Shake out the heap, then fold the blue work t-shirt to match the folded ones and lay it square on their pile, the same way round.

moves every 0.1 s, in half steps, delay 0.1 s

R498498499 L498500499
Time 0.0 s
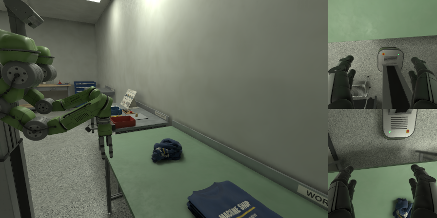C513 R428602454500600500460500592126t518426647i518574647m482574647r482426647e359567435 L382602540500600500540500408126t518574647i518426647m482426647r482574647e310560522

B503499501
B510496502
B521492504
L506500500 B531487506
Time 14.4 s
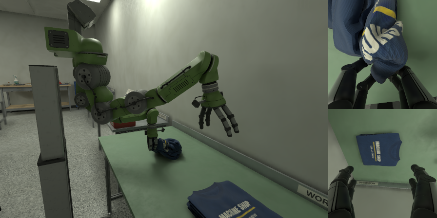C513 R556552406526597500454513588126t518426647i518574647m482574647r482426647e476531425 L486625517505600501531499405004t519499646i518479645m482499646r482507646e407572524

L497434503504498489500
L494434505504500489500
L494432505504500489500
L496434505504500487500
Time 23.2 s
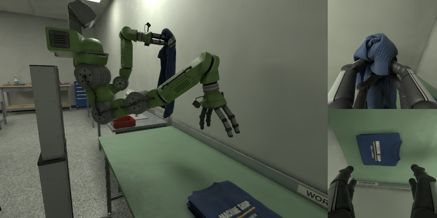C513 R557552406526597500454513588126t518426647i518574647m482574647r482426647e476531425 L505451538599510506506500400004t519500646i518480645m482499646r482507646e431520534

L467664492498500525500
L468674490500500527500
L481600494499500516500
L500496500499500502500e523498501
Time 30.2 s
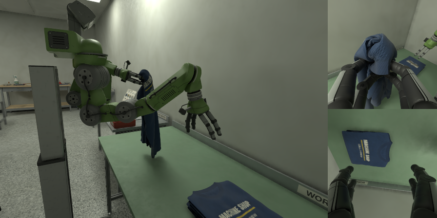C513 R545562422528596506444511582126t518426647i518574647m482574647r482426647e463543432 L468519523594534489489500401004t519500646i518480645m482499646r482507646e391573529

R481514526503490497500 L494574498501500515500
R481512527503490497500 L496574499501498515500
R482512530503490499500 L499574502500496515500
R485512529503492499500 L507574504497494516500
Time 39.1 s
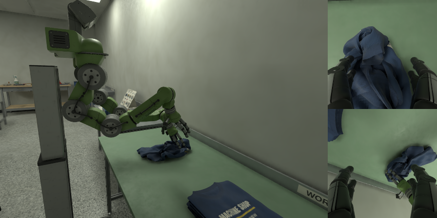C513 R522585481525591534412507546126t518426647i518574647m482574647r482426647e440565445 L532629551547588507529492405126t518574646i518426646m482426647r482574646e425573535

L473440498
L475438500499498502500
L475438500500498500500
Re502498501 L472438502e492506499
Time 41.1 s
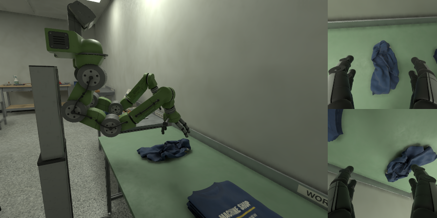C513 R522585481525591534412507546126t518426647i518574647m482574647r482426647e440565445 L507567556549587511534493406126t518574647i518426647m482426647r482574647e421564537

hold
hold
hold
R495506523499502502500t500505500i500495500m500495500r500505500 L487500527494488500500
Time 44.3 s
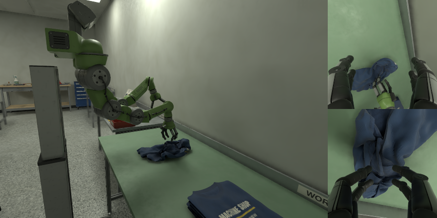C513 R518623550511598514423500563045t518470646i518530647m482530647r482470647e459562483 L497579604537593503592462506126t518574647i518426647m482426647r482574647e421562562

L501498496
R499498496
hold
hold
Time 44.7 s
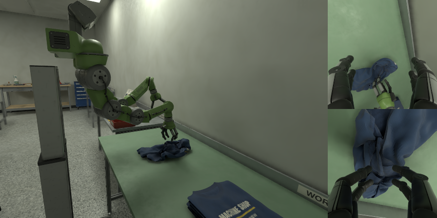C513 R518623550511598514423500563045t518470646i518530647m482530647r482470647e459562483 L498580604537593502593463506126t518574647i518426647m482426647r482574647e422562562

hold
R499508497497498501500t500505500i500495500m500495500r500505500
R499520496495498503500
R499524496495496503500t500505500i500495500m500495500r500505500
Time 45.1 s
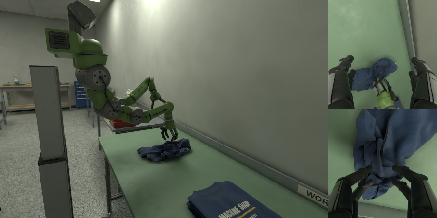C513 R518625549510599512422500563038t518473646i518527647m482527647r482473647e460562484 L497579604537593503592462506126t518574647i518426647m482426647r482574647e422562562

R499524496495496503500t500505500i500495500m500495500r500505500
R501520496497496503500t500504499i500493498m500493498r500507498
R499522496497496503500t500514495i500479493m500479493r500521493
R499522496497498501500t500502499i500497499m500497499r500503499
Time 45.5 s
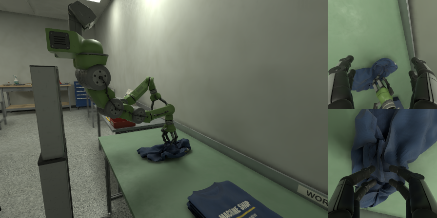C513 R518631549507599509420500560020t518481645i518517644m482517644r482483644e462561485 L498579604537593503592462506126t518574647i518426647m482426647r482574647e422562562

R499522497497498501500t500508498i500489497m500489497r500511497
R499524497t500493503i500510504m500510504r500490504
R501522498
R499524496
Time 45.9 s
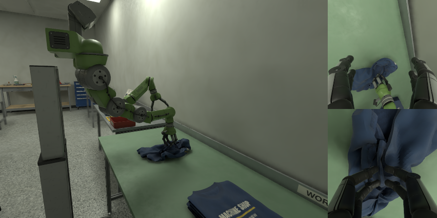C513 R518636549506600507419501559022t518480646i518518646m482518646r482482646e463560487 L497579604537593503592462506126t518574647i518426647m482426647r482574647e422562562

R499520496
R499512497
hold
hold
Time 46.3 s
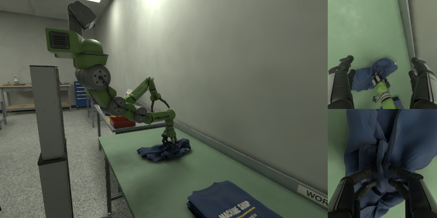C513 R518639549506599508420501559028t518478647i518522647m482522647r482478647e464561487 L497579604537593503592462506126t518574647i518426647m482426647r482574647e422562562

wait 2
R499494497t500503500i500497500m500497500r500503500
R497490495t500505500i500495500m500495500r500505500
Rt500505500i500495500m500495500r500505500
R499496497t500505500i500495500m500495500r500505500
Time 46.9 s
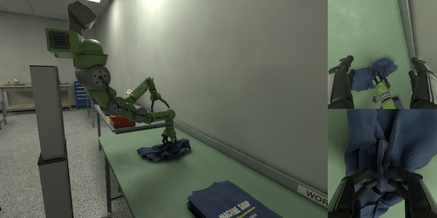C513 R518638549507599508420501559021t518481647i518519647m482518647r482481647e463561487 L498579604537593502593462506126t518574647i518426647m482426647r482574647e422562562

Rt500505500i500495500m500495500r500505500
Rt500505500i500495500m500495500r500505500
Rt500505500i500495500m500495500r500505500
Rt500505500i500494500m500494500r500505500
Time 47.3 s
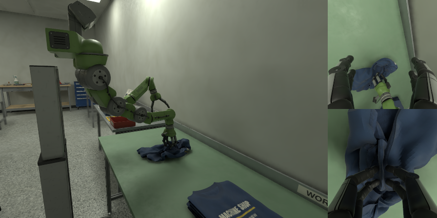C513 R518638549507599508420501559009t518488647i518513647m482513647r482487647e464561487 L497579604537593503593462506126t518574647i518426647m482426647r482574647e422562562

Rt500505500i500494500m500494500r500506500
Rt500505500i500494500m500494500r500506500
Rt500505500i500494500m500494500r500506500
Rt500506499i500492499m500493499r500507499
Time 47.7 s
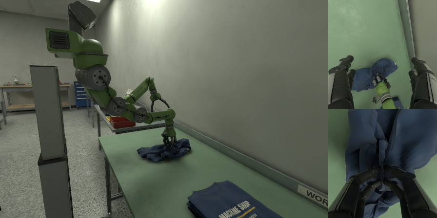C513 R518638549507599508420501559001t518492648i518509649m482508648r482491648e464561487 L497579604537593503592462506126t518574647i518426647m482426647r482574647e422562562

Rt500508498i500491498m500492498r500509498
Rt500511495i500485493m500485493r500515493
Rt500524486i500466478m500466479r500534479
Rt500535475i500452461m500452461r500547461
Rt500538472i500449455m500449455r500551455
Rr500550456
R497498497i500449456
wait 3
R500486494
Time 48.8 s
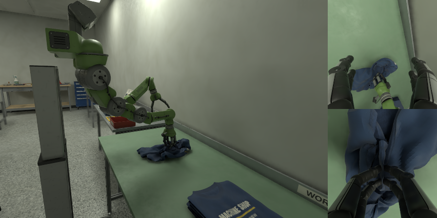C513 R518638549507599508419501559000t518493648i518508649m482508648r482492648e463561487 L497579604537593503593462506126t518574647i518426647m482426647r482574647e422562562

R501474492
R502470492
R502470492
R504470495
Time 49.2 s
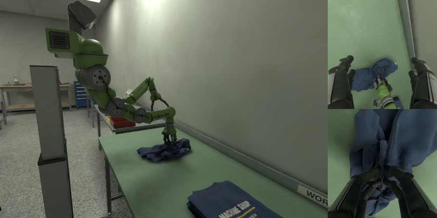C513 R519633548507599508419501559000t518493648i518508649m482508648r482492648e463561486 L497579604537593502593462506126t518574647i518426647m482426647r482574647e422562562

R504470495
R502470492
R502472492
R502470492
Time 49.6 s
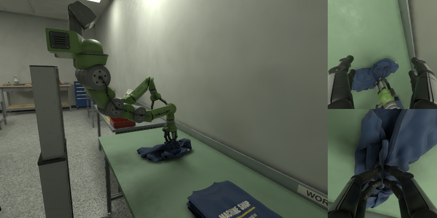C513 R520627547507599508419501559000t518493648i518508649m482508648r482492648e463560485 L498580604537593502593462506126t518574647i518426647m482426647r482574647e422562562

R502470492
hold
R499494497
R499498497
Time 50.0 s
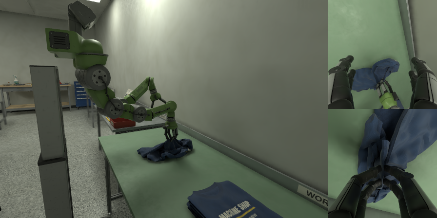C513 R520623547507599508419501559000t518493648i518508649m482508648r482492648e463559485 L497579604537593503592462506126t518574647i518426647m482426647r482574647e422562562

hold
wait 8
Rt500509493i500477486
Rt500489499i500509499
Ri500509499
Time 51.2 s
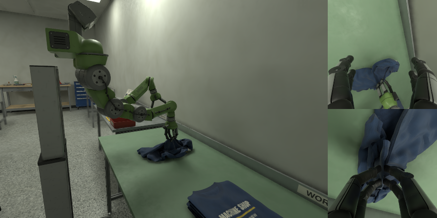C513 R520623547506599508419501559001t518490646i518507647m482508648r482492648e463559485 L498579604537593503593462506126t518574647i518426647m482426647r482574647e422562562

Ri500509499
Ri500511500
Ri500512500
Ri500513500
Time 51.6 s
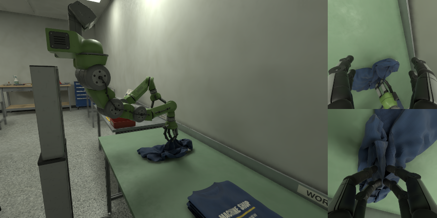C513 R520623547506599508419501559022t518482647i518521647m482508648r482492648e463559485 L497579604537593503593462506126t518574647i518426647m482426647r482574647e422562562

Ri500510500
hold
hold
hold
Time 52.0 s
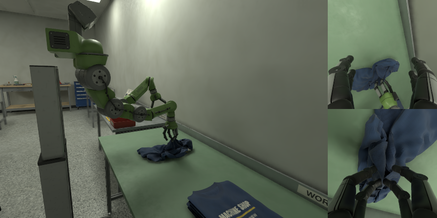C513 R520623547506599508419501559032t518482647i518531647m482508648r482492648e463559485 L497579604537593503593462506126t518574647i518426647m482426647r482574647e422562562

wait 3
Rt500520494i500489501
Ri500483497
Ri500482496
Ri500482494
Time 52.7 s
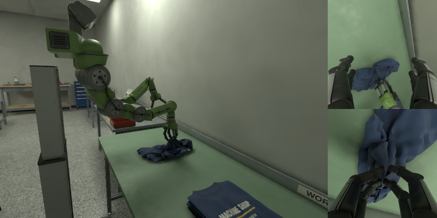C513 R520623547507599508419501559000t518501642i518517645m482508648r482492648e463559485 L497579604537593503593462506126t518574647i518426647m482426647r482574647e422562562

Ri500484495
hold
Ri500484494
Ri500483493
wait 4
Rm500474483
Rm500509499
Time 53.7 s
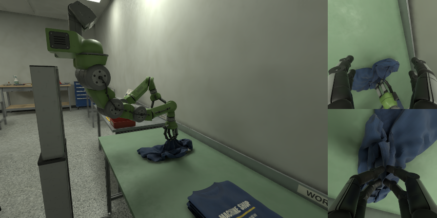C513 R520623547507599508419501559000t518498643i518514646m482509648r482493648e463559485 L497579604537593503593462506126t518574647i518426647m482426647r482574647e422562562

hold
Rm500508498
Rm500507497
Rm500501497
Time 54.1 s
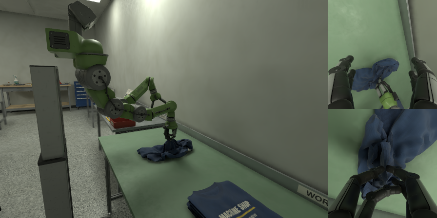C513 R520623547507599508419501559000t518498643i518514646m482534648r482534617e463559485 L497579604537593503593462506126t518574647i518426647m482426647r482574647e422562562

hold
hold
hold
hold
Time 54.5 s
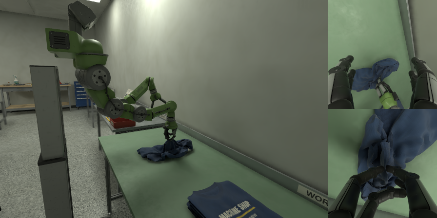C513 R520623547507599508419501559000t518497644i518513645m482537647r482538612e463559485 L497579604537593503593462506126t518574647i518426647m482426647r482574647e422562562

Rt500507496
Rt500509494
hold
hold
Rt500510494
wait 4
Rr500492503
Rr500488516
Rr500488515
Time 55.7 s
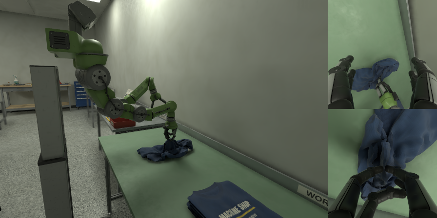C513 R520623547507599508419501559000t518496643i518512645m482534646r482532616e463559485 L497579604537593503593462506126t518574647i518426647m482426647r482574647e422562562

Rr500487514
Rr500486513
Rr500485512
Rt500507496r500485510
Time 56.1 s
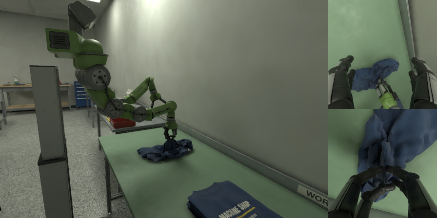C513 R520623547507599508419501559000t518498642i518513645m482532646r482516634e463559485 L497579604537593503593462506126t518574647i518426647m482426647r482574647e422562562

Rt500505498r500486506
Rr500486505
Rr500486505
Rr500485505
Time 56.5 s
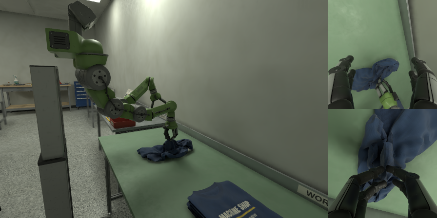C513 R520623547507599508419501559000t518498642i518513646m482532646r482499642e463559485 L497579604537593503593462506126t518574647i518426647m482426647r482574647e422562562

Rr500485504
Rr500486503
Rr500486502
R502496492500498500500r500490501
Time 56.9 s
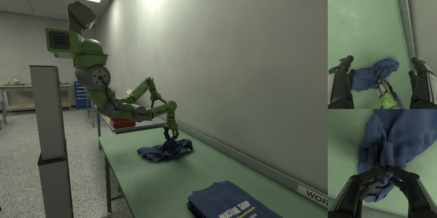C513 R520623547507599508419501559000t518498642i518513646m482532646r482482646e463559485 L497579604537593503593462506126t518574647i518426647m482426647r482574647e422562562

R514482475501490496500
R526470458502480494500
R531466447501474492500
R534470446501474492500e507496471
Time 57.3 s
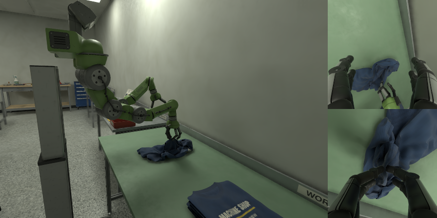C513 R525618539509599509413504549000t518498643i518513646m482532646r482476646e463560480 L497579604537593502592462506126t518574647i518426647m482426647r482574647e421562562

R536476444501474492500e507492471 Le503502503
R536484444501474492500e507496471
R535494444499474491500e508504473
R536494444497476491500e508504475
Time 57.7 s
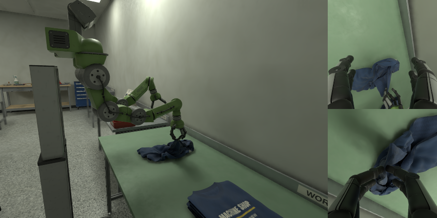C513 R534615528513598512405509530000t519498643i518513646m482532646r482476646e464560473 L498579604537593503592462506126t518574647i518426647m482426647r482574647e422562562

R537500443497478491500
R537500443497478491500
R535500442495478490500
R537500443495478490500
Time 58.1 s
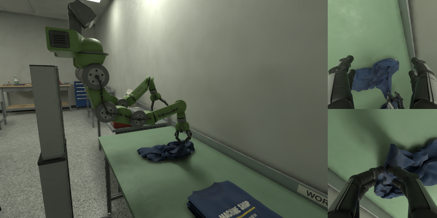C513 R542615516518598512402516513000t519497643i518513646m482532646r482476646e465561467 L498579604537593503593462506126t518574647i518426647m482426647r482574647e422562562

R537504443497480491500
R537506443497480491500
R535508444497480491500
R531508449497480491500
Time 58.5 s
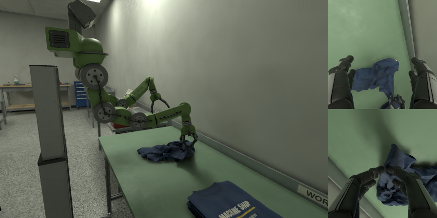C513 R551616504523597513403523498000t519497643i518513646m482532646r482476646e467562462 L498579604537593503593462506126t518574647i518426647m482426647r482574647e422562562

R518504470
hold
R498498499
hold
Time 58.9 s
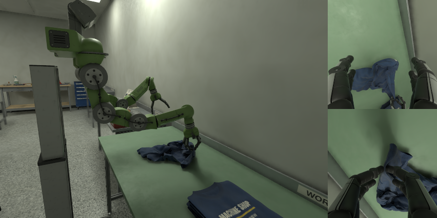C513 R554617500524596513404525493000t519497643i518513646m482532646r482476646e467563460 L498579604537593503593463506126t518574647i518426647m482426647r482574647e422562562

hold
hold
hold
R498498499
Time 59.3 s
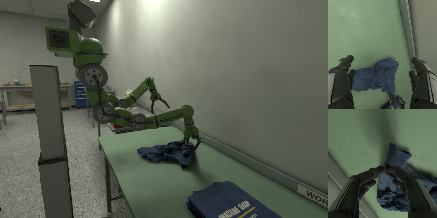C513 R554617500524596513404525493000t519497643i518513646m482532646r482476646e467563460 L498579604537593503593463506126t518574647i518426647m482426647r482574647e422562562

hold
hold
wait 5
L501504490496486501500t500497500i500502500m500502500r500497500
L504508482491472501500t500492500i500508500m500508500r500492500
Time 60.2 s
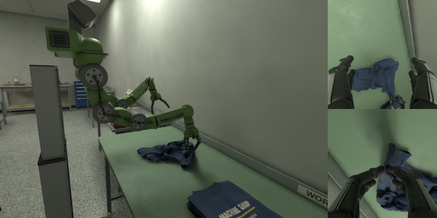C513 R553617500524596513404525493000t519497643i518513646m482532646r482476646e467563460 L498580603537593503592463510126t518573647i518427647m482427647r482573647e422562562

L505510478489466501500t500488500i500512500m500512500r500488500
L505510478489466501500t500489500i500511500m500511500r500489500
L507510479487464502500t500492500i500511500m500511500r500489500
L507510479487464502500t500495500i500511500m500511500r500489500
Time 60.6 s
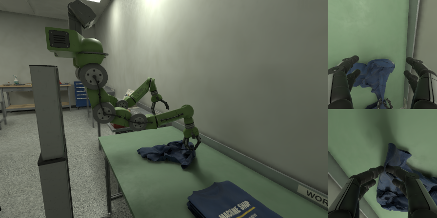C513 R554617500524596513404525493000t519497643i518513646m482532646r482476646e467563460 L499582599535594504586466537102t518559647i518441647m482441647r482559647e423564559

L507512479489466501500t500496500i500511500m500511500r500489500
L505512478489466501500t500495500i500511500m500511500r500489500
L507512479489466501500t500493500i500511500m500511500r500489500
L507512477489466501500t500492500i500511500m500511500r500489500
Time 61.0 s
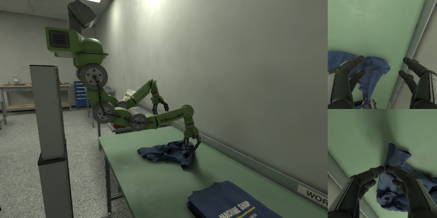C513 R554617500524596513404525493000t519497643i518513646m482532646r482476646e467563460 L501585595533594505574471561082t518553647i518455647m482455647r482545647e423565557

L507512479489466501500t500491500i500512500m500511500r500489500
L507512477487466500500t500491500i500512500m500512500r500488500
L507514477487466502500t500491500i500512500m500512500r500488500
L507514479489466503500t500491500i500511500m500511500r500489500
